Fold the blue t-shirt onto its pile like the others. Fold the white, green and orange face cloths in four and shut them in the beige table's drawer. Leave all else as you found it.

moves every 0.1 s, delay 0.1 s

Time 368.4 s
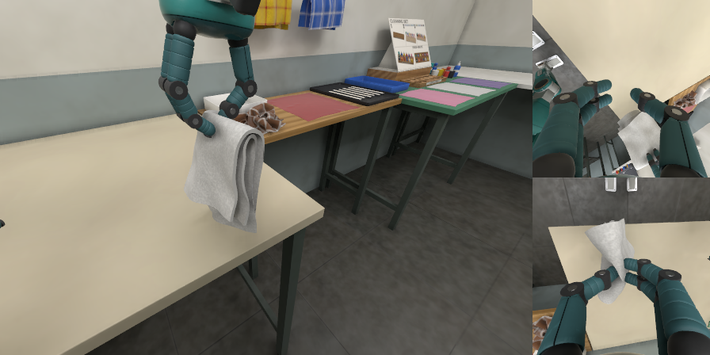C534 R486519313490599493419488443004t500489643i512510644m488511645e564443323 L436537279517588545480459589025t500522646i512479647m488480647e397431211 E466534

R500497500
hold
hold
hold
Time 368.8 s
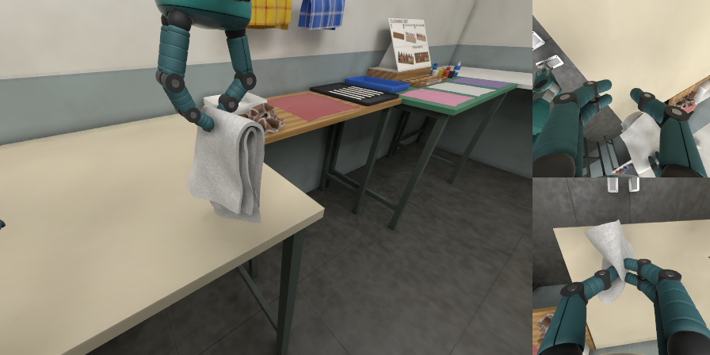C534 R486518313492600494418490444004t500489643i512510644m488511645e563441322 L436537279517588544480459589025t500522646i512479647m488480647e397431211 E466534

hold
hold
R500500500501501500500
hold
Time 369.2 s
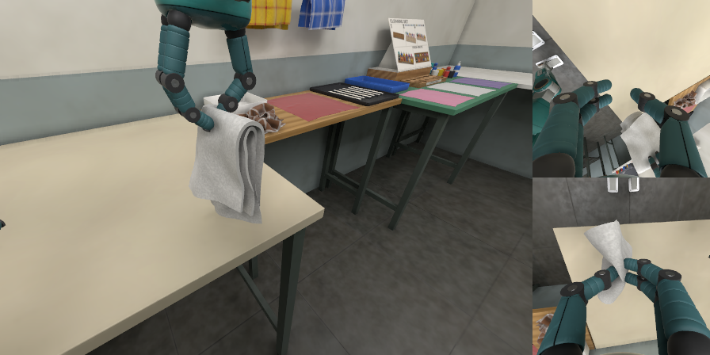C534 R486518313492600494418490444004t500489643i512510644m488511645e563441322 L436537279517588544480459589025t500522646i512479647m488480647e397431211 E466534

R500499500500500500500
hold
R500500500
hold
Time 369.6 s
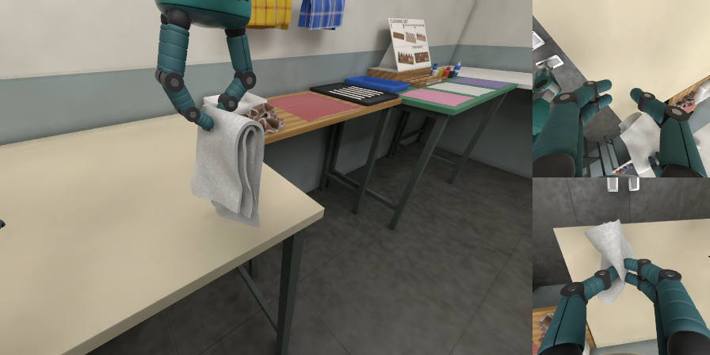C534 R486518313492600495417490444004t500489643i512510644m488511645e563441322 L436537279517588544480459589025t500522646i512479647m488480647e397431210 E466534

hold
hold
hold
hold
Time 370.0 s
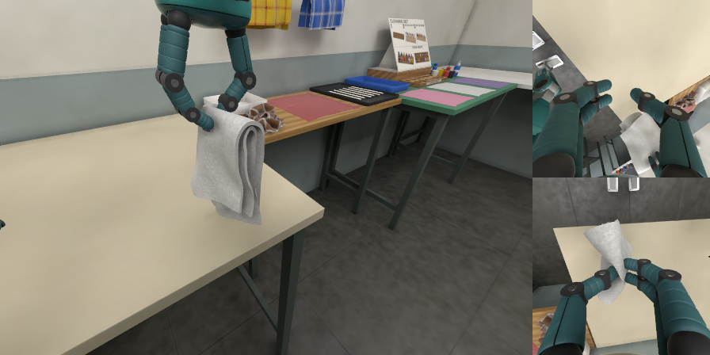C534 R486518313492600495417490444004t500489643i512510644m488511645e563441322 L436537279517588544480459589025t500522646i512479647m488480647e397431210 E466534

hold
hold
hold
hold
